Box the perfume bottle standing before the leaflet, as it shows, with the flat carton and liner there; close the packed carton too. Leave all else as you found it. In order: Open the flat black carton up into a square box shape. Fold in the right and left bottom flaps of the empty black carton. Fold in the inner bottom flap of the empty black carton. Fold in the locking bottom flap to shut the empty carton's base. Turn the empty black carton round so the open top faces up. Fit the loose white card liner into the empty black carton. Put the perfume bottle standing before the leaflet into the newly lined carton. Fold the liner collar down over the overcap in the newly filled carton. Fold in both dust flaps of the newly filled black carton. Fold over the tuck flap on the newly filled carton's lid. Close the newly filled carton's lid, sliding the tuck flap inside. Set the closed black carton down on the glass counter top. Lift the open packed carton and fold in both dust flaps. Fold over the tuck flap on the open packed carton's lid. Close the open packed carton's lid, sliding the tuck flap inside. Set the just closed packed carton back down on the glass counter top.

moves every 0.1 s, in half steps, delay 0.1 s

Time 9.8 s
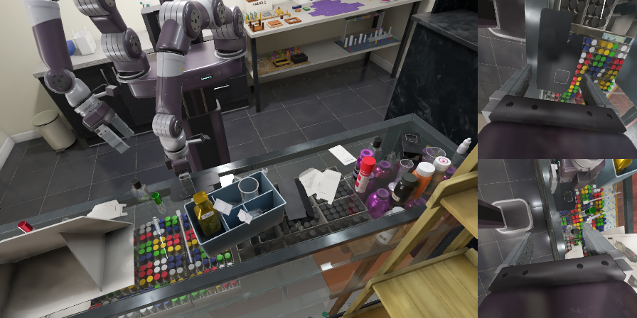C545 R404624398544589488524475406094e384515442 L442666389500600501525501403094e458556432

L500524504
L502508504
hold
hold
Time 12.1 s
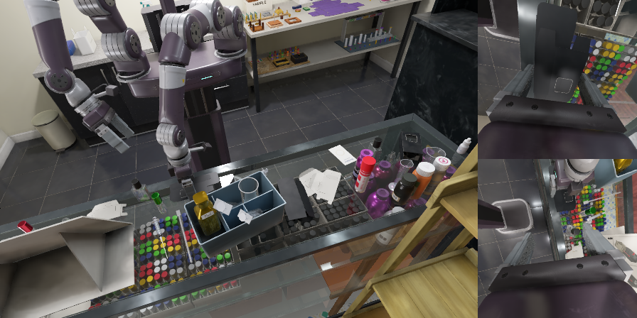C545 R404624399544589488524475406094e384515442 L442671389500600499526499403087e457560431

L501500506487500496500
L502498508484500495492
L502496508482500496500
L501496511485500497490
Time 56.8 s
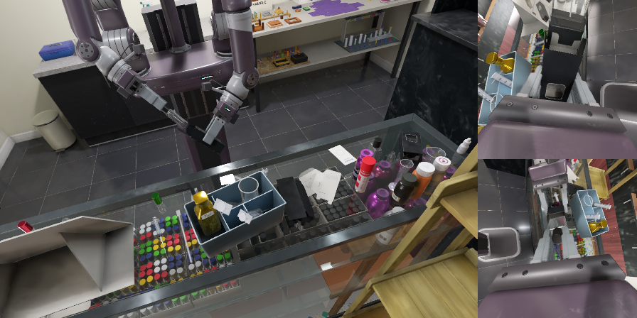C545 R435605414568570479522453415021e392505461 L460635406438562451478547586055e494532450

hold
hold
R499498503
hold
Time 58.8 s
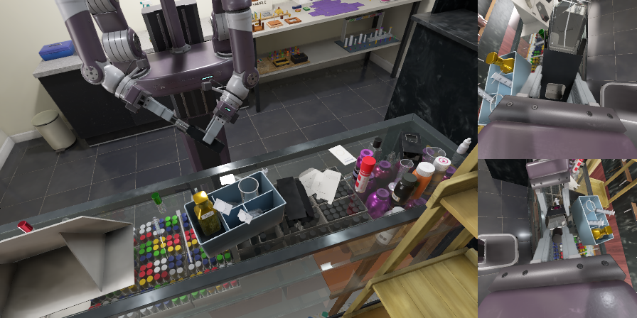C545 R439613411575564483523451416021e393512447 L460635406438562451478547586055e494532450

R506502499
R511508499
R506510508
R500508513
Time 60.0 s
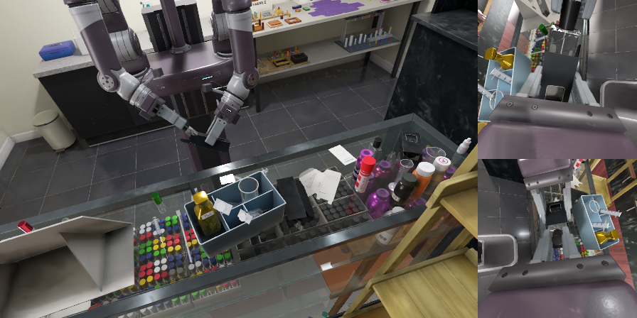C545 R449621409573566482523451416022e400518441 L461637406441563451478546586056e494532450

R529526496500498496504
R523522497
hold
hold
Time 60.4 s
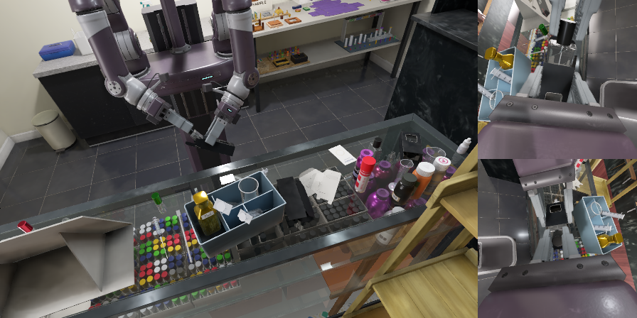C545 R452623408574565482523451416021e402521438 L461637406441564451478546586056e494532450

hold
hold
R513508500
hold
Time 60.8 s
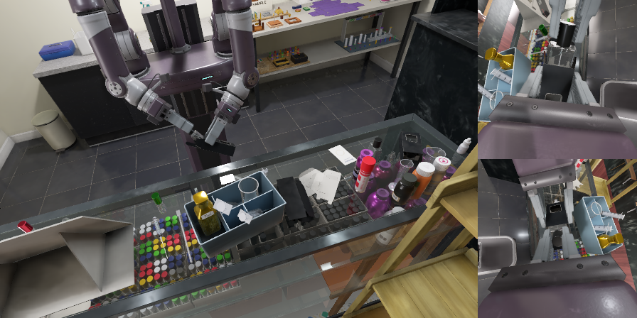C545 R452623408574565482523451416021e403521438 L461636406441563451478546586056e494532450

hold
hold
hold
R497496504499498498504
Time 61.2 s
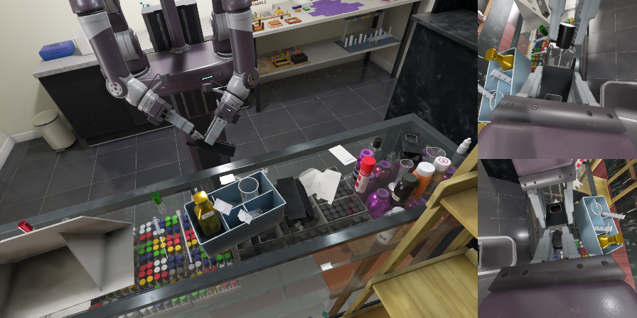C545 R452624408574565482523451416021e403521438 L461636406440563451478546586055e494532450

R486484507
R467470510
R449456515
R438446516
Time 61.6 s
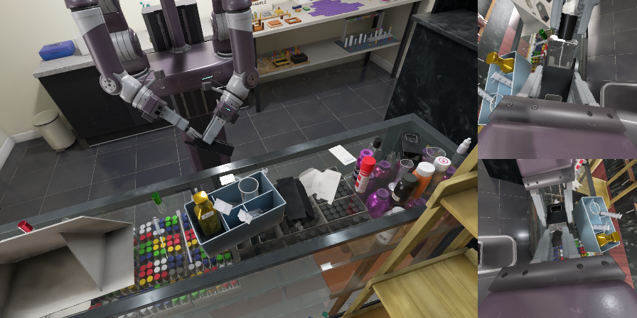C545 R446618410574565483523451416021e398517442 L460635406438561451478547586055e494532450

R438444516
R461464511
R485486506
hold
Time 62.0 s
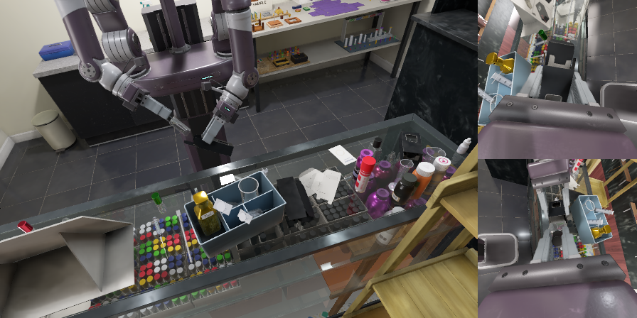C545 R437611412574565483524451416021e392511449 L460635406438562451478547586055e494532450

hold
hold
hold
R478496505
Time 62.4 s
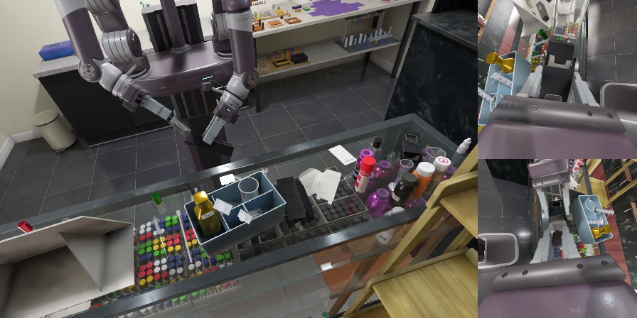C545 R437611411574565483524451416021e392511449 L460635406438562451478547586055e494532450

R456496502
R446498501
R446498501 L497500499502500499500
R447500502 L495504491510498493500
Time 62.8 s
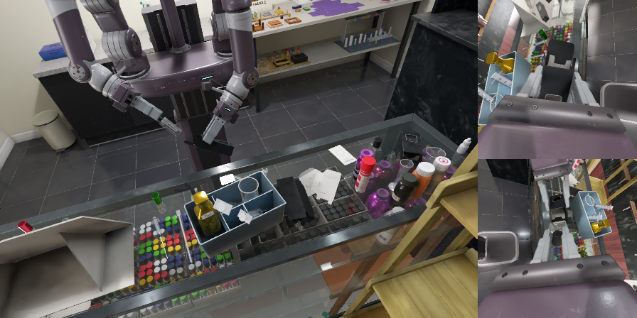C545 R428611411575564483524451416021e387511449 L460635406438562451478546586055e493532450

R450498503 L494510483522496486500
R468498503500500500500 L491520478536494477500
R487498502 L490530476545492470500
L494544479548490466500
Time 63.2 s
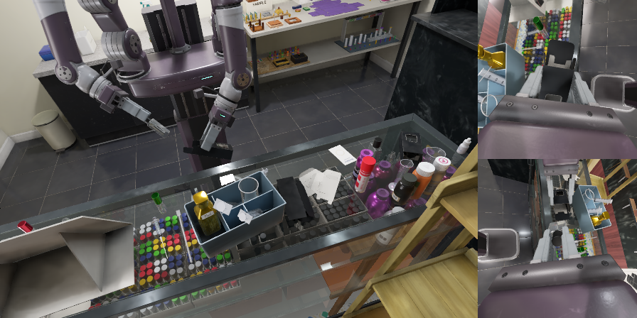C545 R421611411574565483523451416021e383512449 L458640402450580466481528594055e486529447

L500556482545486466500
L503576489543486466500
R500498504 L503586492535488468500
L504582495520490478500
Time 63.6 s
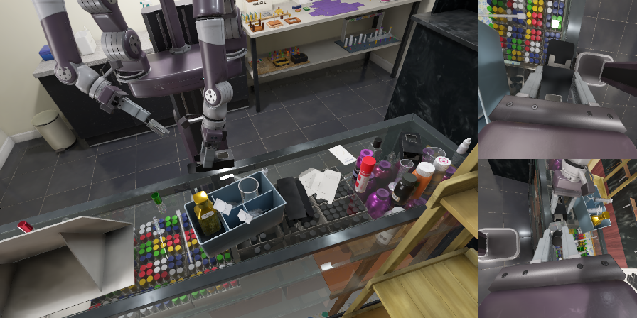C545 R421611411574565483524451416021e383512449 L458655398473596491477503597055e477538436

L503568501
L503544505502498499500
L503522505
L502506504
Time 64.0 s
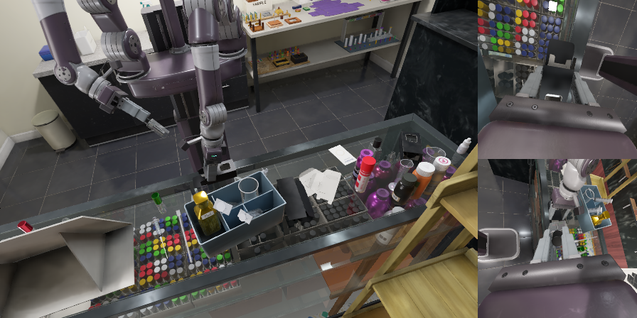C545 R420611411574565483524451416021e383511449 L458666398477597494475500597055e475547431

hold
hold
hold
hold
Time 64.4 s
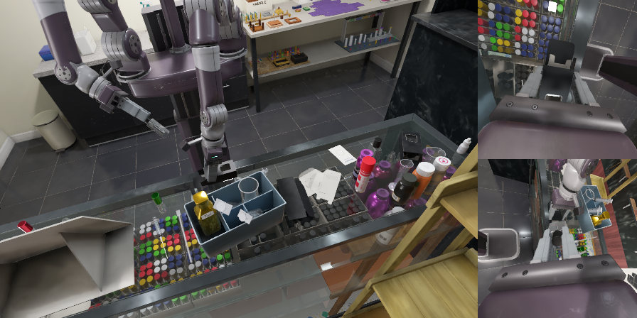C545 R420611411574565483524451416021e383512449 L458666398477597494475500597055e475547431

R503498501
hold
hold
hold
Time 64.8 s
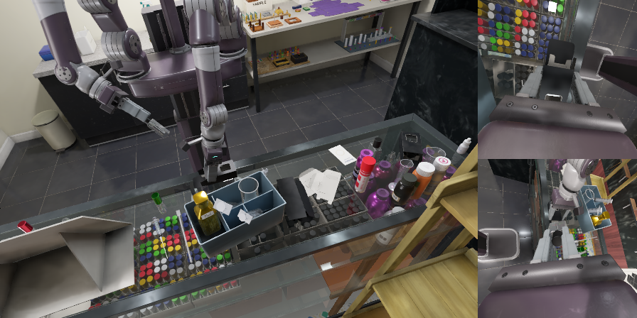C545 R421611411574565483524451416021e383512449 L458666398477597494475500597055e475547431

L501498502
hold
hold
hold
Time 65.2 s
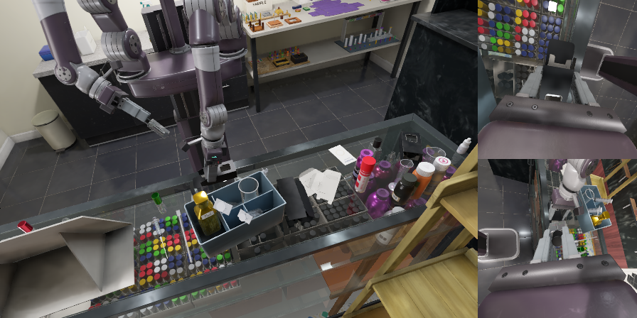C545 R421611411574565483524451416021e383512449 L458666398477597494475500597055e475547431

L502498504500500500511
hold
hold
L513504507503500492500
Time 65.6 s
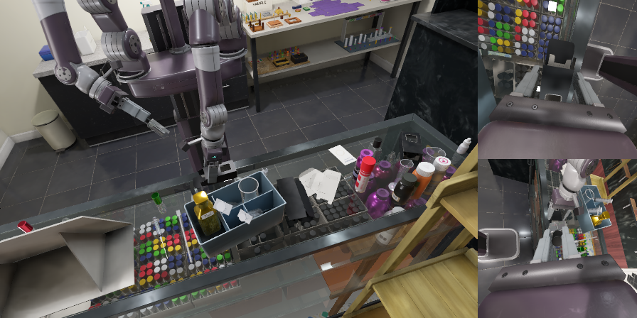C545 R421611411574565483524451416021e383512449 L458666398477597494475500597066e475547431

L527512513507500478500
L537516515507500470500
L540514513508498467500
L530508510505498475500
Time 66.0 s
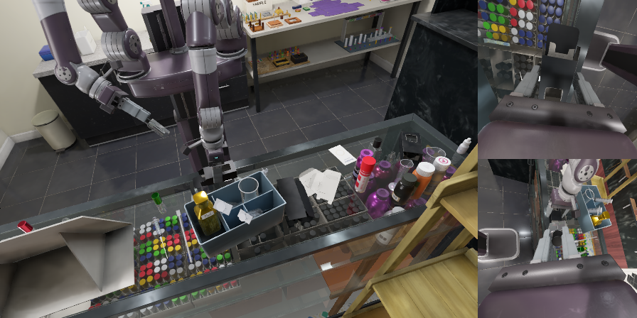C545 R421611411574565483524451416021e383512449 L464669400495600499474499597066e473548430

L516502505
hold
L502498504500500500485
hold
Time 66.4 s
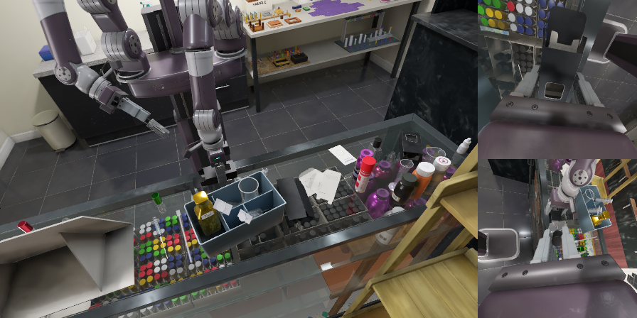C545 R421611411574565483524451416021e383512449 L466669400500600500474500597057e472549430

hold
hold
hold
hold
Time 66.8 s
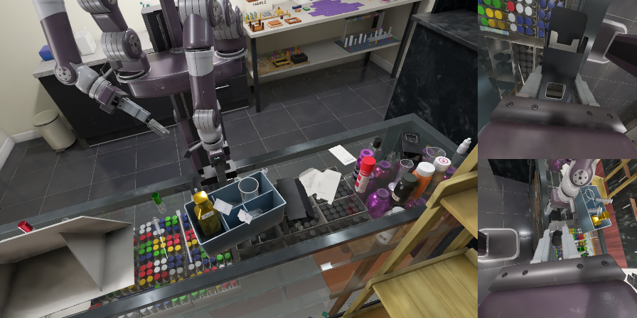C545 R421611411574565483524451416021e383512449 L466669400500600500474500597055e472549430

L499474503497502504500
L499448503495502507500
L496440505489504514500
L494446505482508523500
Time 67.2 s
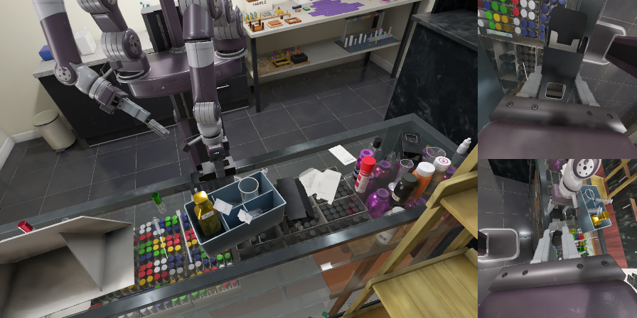C545 R421611411574565483524451416021e383512449 L465661400495600496476503597055e474541434

L493450504480510526500
L496454505477508525500
L496458505477508525500
R502496504 L494458505475508526500
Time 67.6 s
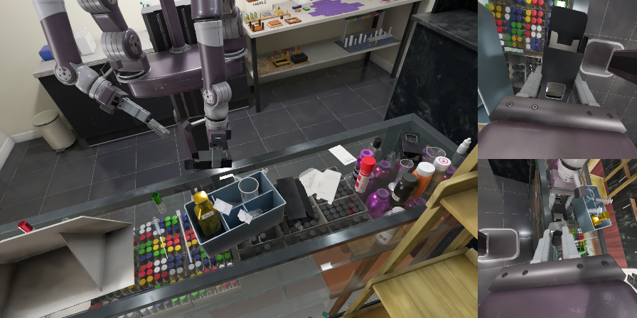C545 R421611411574565483524451416021e383512448 L464652401476595481480514597055e480533440

R513480512e500498500 L491454509469510532500e537492555
R526462520500502500500e505486506 L488450513465512536500e540498560
R549448526501504502500 L487450518461512538500e540506551
R567446526502504504500 L489452522460512536500
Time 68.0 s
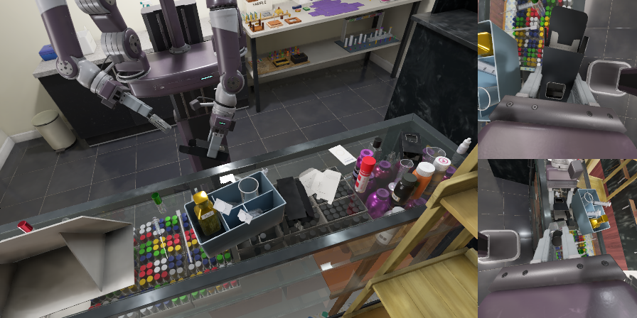C545 R426605414574565482523451416021e387506454 L461642403453580463481532593055e487532452

R565474514501504502500 L491460522465510532500
R550506497502504499500 L492468520472506524500
R527518491 L493482513485504514500
hold
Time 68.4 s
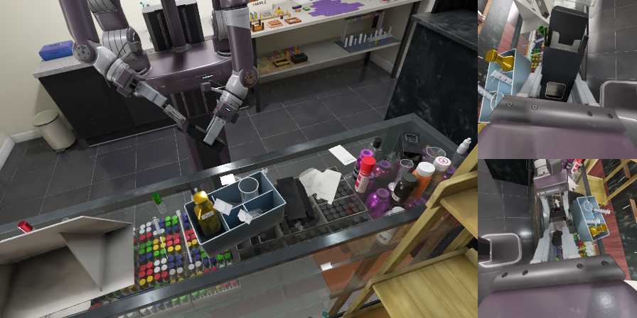C545 R437604415573566482521453414021e392505457 L460635406439561450478547585055e492534456

hold
hold
hold
hold
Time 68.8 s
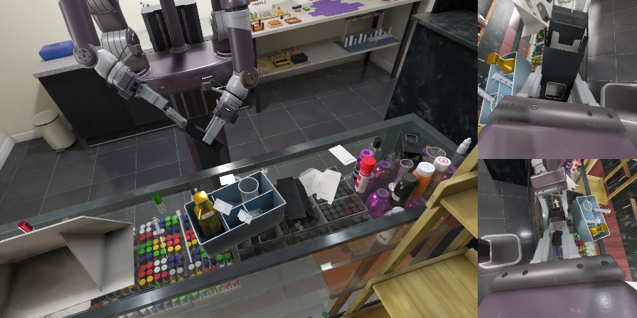C545 R436604414573566482521453414021e392505457 L460635406438561451478547585055e492534456

hold
R502500504 L499500503
R500498504
hold
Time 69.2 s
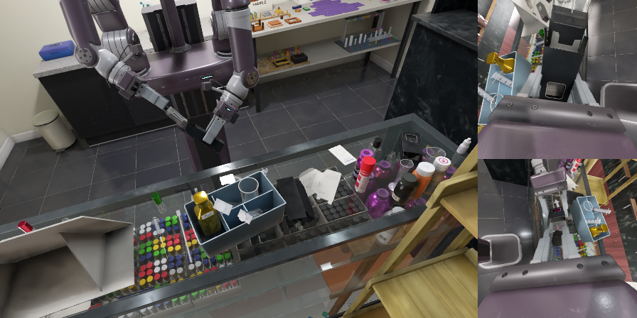C545 R437604415573566482521453414021e392505457 L460635406438561451478547586055e492534456

hold
hold
R508506503498494492500
R516514501496488484500
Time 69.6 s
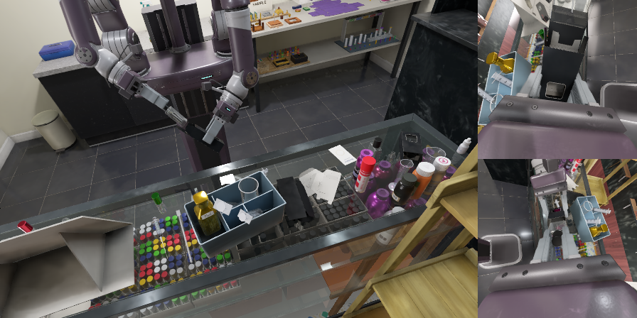C545 R437604415574565482521452415021e392506455 L460635407438561451478547586055e492534456

R517518498497488486500
R513516495498494492500
R504516494500498496500
R494518492500498496500
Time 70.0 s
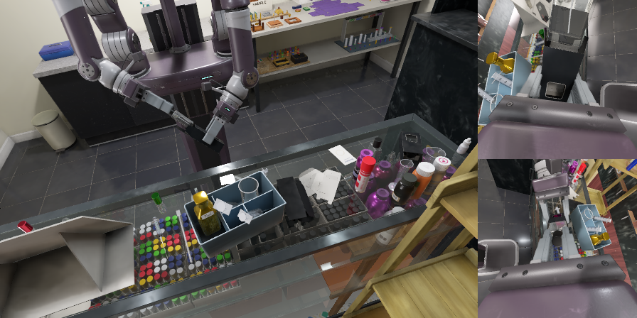C545 R440608413580559486523450417021e392510446 L460635406438561451478547586055e492534456

R496518493 L500498504
R505520493
R515518494
R517516494
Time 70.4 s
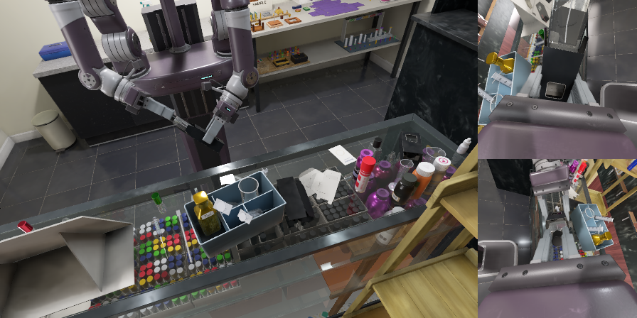C545 R441613411581558487523450417021e392514440 L460635406438561451478547586055e492534456

R511508499500500500500
hold
hold
hold
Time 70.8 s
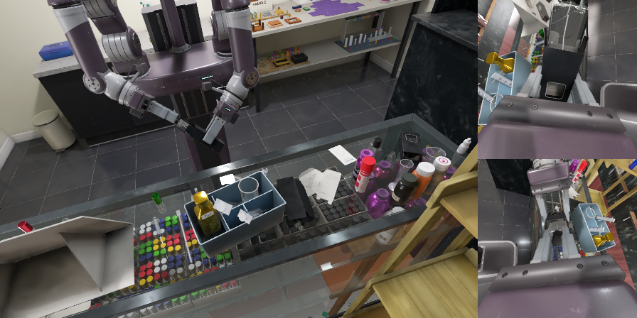C545 R442614411580558487523450417021e393515438 L460635406438561451478547586055e492534456

hold
R500498500
R499498498
hold
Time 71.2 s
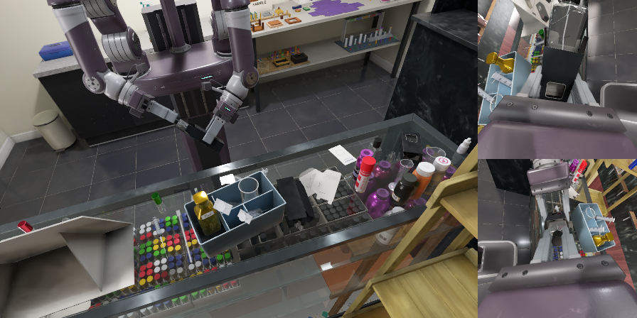C545 R442614410581558487523450417021e393515438 L460635406438561451478547586055e492534456

hold
hold
R501500502
R505502502
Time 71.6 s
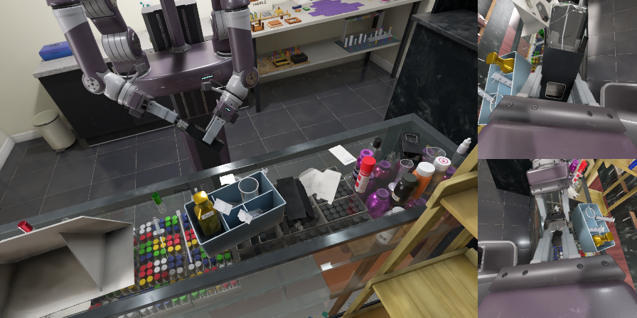C545 R442614410581558487523450417021e393516438 L460635406438561451478547586055e492534456

R507504501
R510506502
R510506502
R497496504
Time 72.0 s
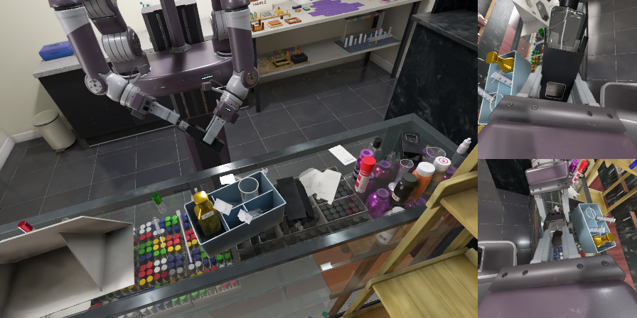C545 R444615410580558487523450417021e394516437 L460636406439562451478547586055e492534456

hold
hold
hold
hold
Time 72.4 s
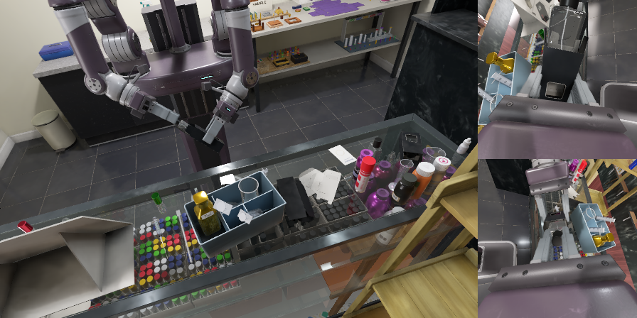C545 R443615410581558487523450417021e394516437 L460635406438561451478547586055e492534456

hold
hold
R500498504
hold
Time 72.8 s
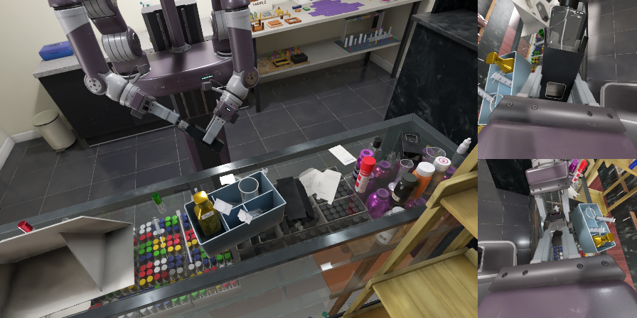C545 R443615410581558487523450417021e394516438 L460635406438561451478547586055e492534456

R504500503501498497500
R507502501
R499498503500500500500
hold
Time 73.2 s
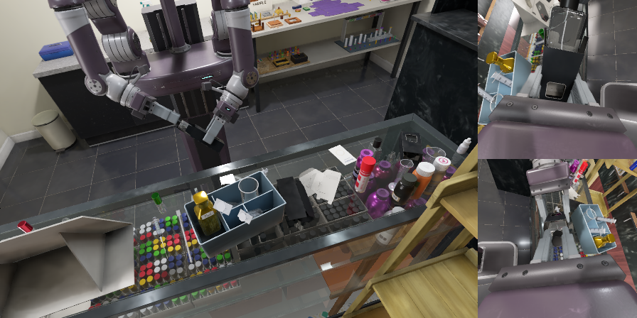C545 R443615410581558488523450416021e394516437 L460635406438561451478547586055e492534456

R497496504499500498500
hold
hold
hold
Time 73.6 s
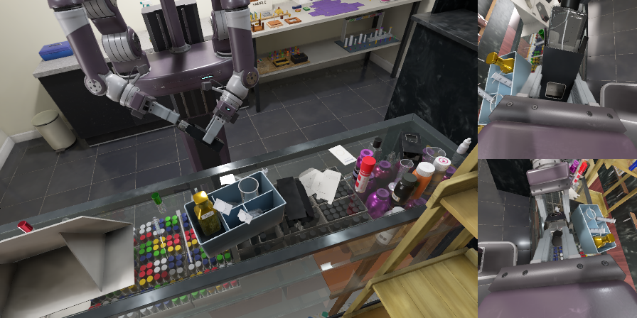C545 R443615410581557488523450417021e394516437 L460635407438561451478547586055e492534456

R504500500
R509504500
hold
R501500502499500498500
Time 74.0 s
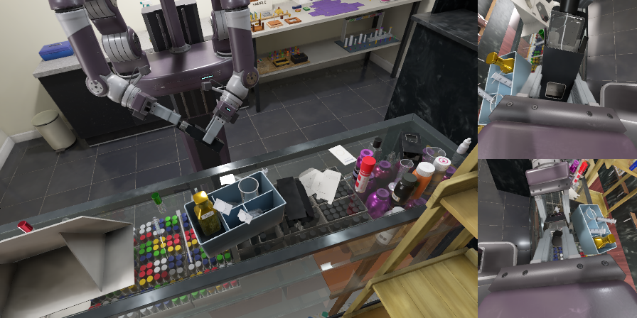C545 R444616410581557488523450417021e395517436 L460635406438561451478547586055e492534456

hold
R499498503
hold
hold
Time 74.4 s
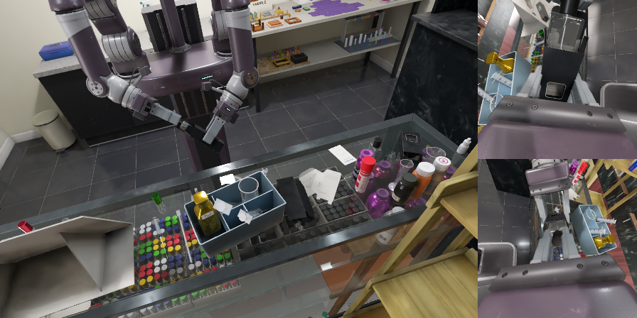C545 R444616410582556488522449417021e394517436 L460635406438561451478547586055e492534456

R507506501
R514512497
R511508499
R504502503
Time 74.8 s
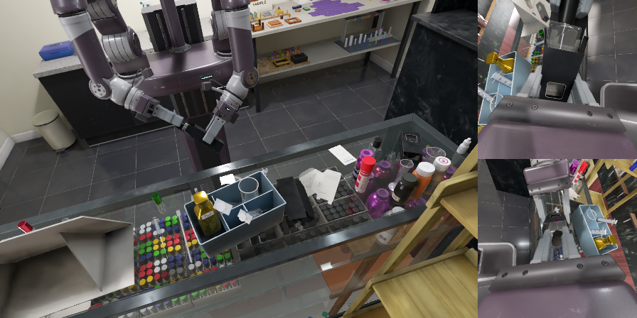C545 R446618409582557488522450417021e396519434 L460635406438561451478547586055e492534456

hold
hold
hold
R511508499
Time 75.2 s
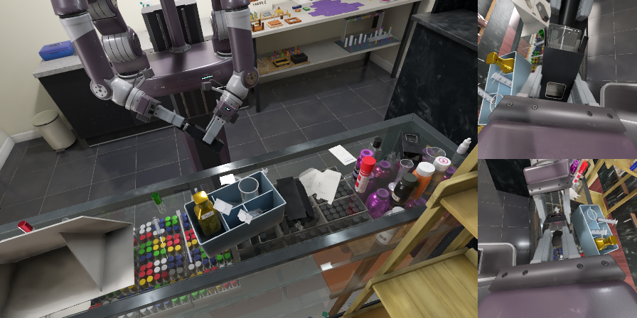C545 R446618410582556488522449417021e396519434 L460635407438561451478547586055e492534456

R521518496502498499500
R527520495
R525518496
R518514500
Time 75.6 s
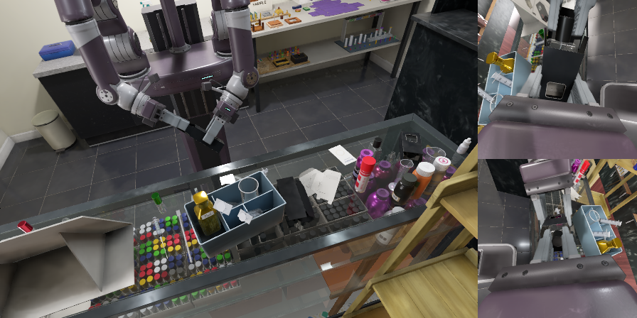C545 R451622408582556489523450416021e400523430 L460635406438561451478547586055e492534456

R512510501499500498500 L500498504
R505504502
hold
hold
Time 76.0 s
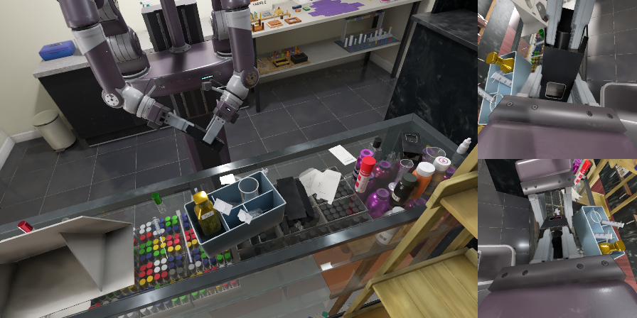C545 R453623408582556489523450417021e401525429 L460635407438561451478547586055e492534456

R498500501500500500510
R499500503500500500505
R499498503
hold
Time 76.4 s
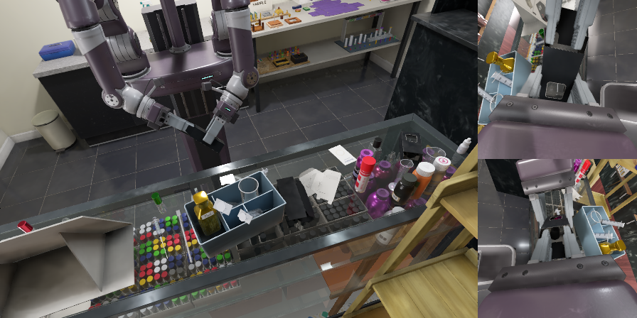C545 R453624408582556489523450416026e401525429 L460635406438561451478547586055e492534456

hold
R493498504499504507500
R485496506500510513489
R480490508497512517500
